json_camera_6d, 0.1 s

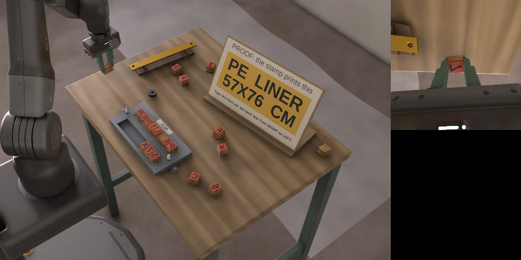R -294 -214 1593, 1 66 75, -73 52 -45, 26. Base. Camera 1114, 0 -66 -75
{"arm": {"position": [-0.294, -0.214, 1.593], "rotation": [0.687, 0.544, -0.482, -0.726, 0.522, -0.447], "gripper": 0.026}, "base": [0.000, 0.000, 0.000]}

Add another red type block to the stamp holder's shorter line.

{"arm": {"position": [-0.279, -0.200, 1.557], "rotation": [0.674, 0.553, -0.490, -0.738, 0.520, -0.430], "gripper": 0.013}, "base": [0.000, 0.000, 0.000]}
